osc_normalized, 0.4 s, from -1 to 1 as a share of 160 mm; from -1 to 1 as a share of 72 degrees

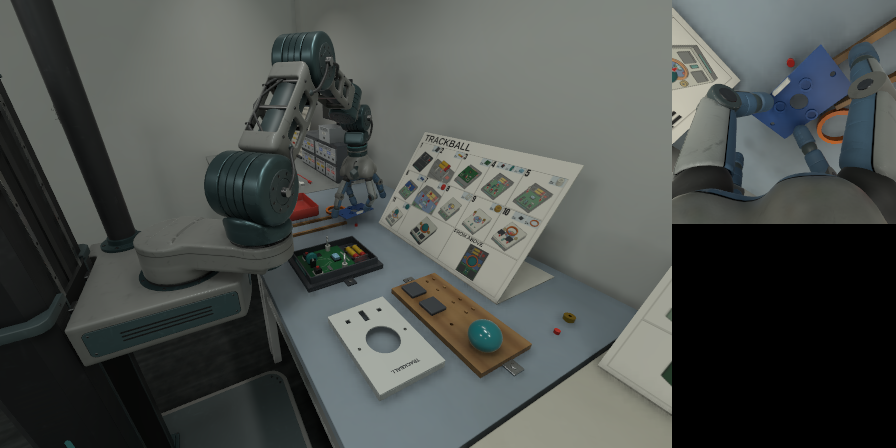R 562 199 854, 8 2 -100, -17 98 0, 41, tips 0 -30 157, 98 0 156, 0 30 158, -97 0 155. Base. Camera 122 -572 1224, 37 81 -45, 90 -43 -2

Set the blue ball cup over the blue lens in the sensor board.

[-0.475, -0.349, 0.072, 0.001, 0.002, -0.300, 0.68, 0.000, 0.000, 0.000, 0.000, 0.000, 0.000, 0.000, 0.000, 0.000, 0.000, 0.000, 0.000, 0.000, 0.000, 0.000]
